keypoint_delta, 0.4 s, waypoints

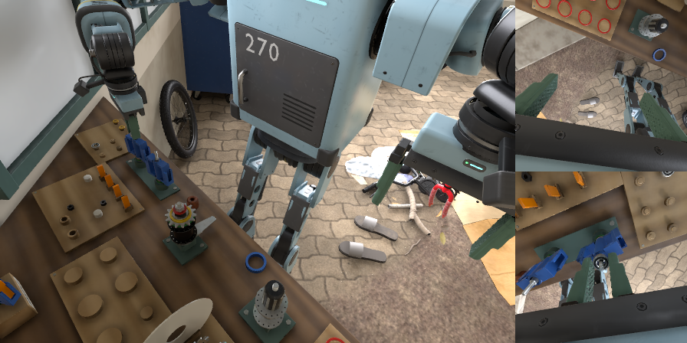R -283 484 629, 0 100 0, -58 0 81, 20. L 232 278 223, 0 100 0, -78 0 62, 110. Base. Camera 1427, 6 69 72, 100 -8 0

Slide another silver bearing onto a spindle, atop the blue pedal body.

R500511500507500491493500511 L500500500 B500500500
